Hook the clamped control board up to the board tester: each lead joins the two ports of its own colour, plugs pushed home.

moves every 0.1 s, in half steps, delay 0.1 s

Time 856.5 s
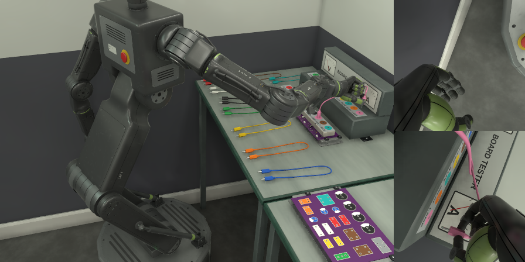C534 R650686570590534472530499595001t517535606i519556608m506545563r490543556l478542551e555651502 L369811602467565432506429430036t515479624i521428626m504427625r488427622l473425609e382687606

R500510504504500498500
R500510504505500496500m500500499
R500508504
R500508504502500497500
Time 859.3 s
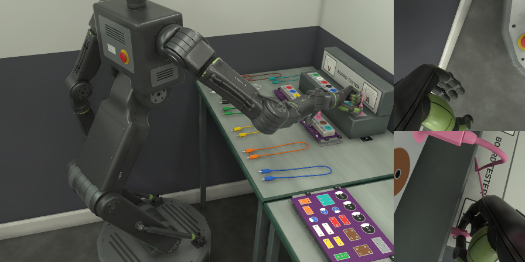C534 R650695571591533476530486594000t513537605i519557608m507545562r490543556l478542551e551661505 L368811602468565432506429430036t515479624i521428626m504427625r488427622l473425609e382687606

R495532492
hold
hold
R496534491
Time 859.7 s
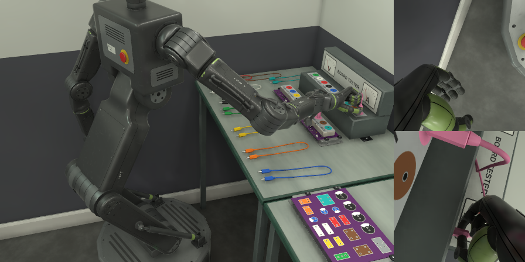C534 R649695571591533476530485594000t512538605i518557608m507545562r490543556l478542551e550662505 L368811602468565431506429430036t515479624i521428626m504427625r488427622l473425609e382687606

R496536488
R496536488
hold
hold
R497526493t507517490i504480487
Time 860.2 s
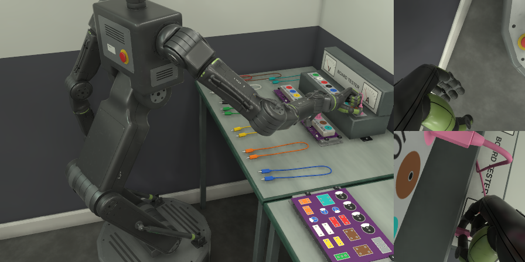C534 R649696571591533476530485594000t511539604i518558608m507545562r490543556l478542551e550662505 L368811602468565431506429430036t515479624i521428626m504427625r488427622l473425609e382687606

R499520497492500505500t503506497i502492496
R501514498490500505500t500499500i500501500
R502508501489500502500t500497500i499502500
R504500505490498501500t500495500i499503499
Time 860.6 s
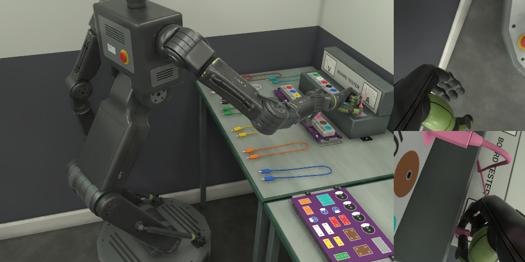C534 R649697570590535475530490595000t511538604i518561609m507545562r490543556l478542551e551660505 L368811602467565432506429430036t515479624i521428626m504427625r488427622l473425609e382687606

R504490505492498502500
R501490506t500497500
R500492504t502499501m500499503r500499502l500499501
R499488502t503499501m500499505r500500503
